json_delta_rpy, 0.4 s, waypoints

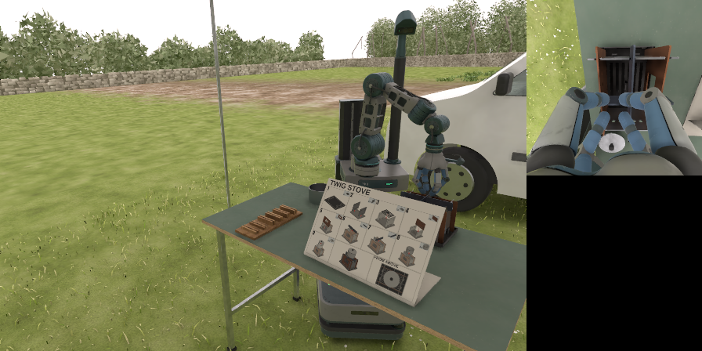R 413 191 958, -2 1 -100, 9 -100 -1, 30, tips 0 -24 157, 24 0 157, 0 24 157, -24 0 157. Base. Camera 1747 -310 1479, -94 -12 -32, -11 99 -5

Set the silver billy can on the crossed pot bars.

{"arm": {"position": {"x": 0.2, "y": -1.1, "z": 31.0}, "rotation": {"roll": 0.0, "pitch": 0.1, "yaw": 0.0}, "grip": 0.17, "thumb": {"thumb_x": 0.0, "thumb_y": 0.8, "thumb_z": 0.5}, "index": {"index_x": -1.4, "index_y": 0.0, "index_z": 0.0}, "middle": {"middle_x": 0.0, "middle_y": -0.8, "middle_z": 0.0}, "ring": {"ring_x": 0.1, "ring_y": 0.0, "ring_z": 0.5}}}
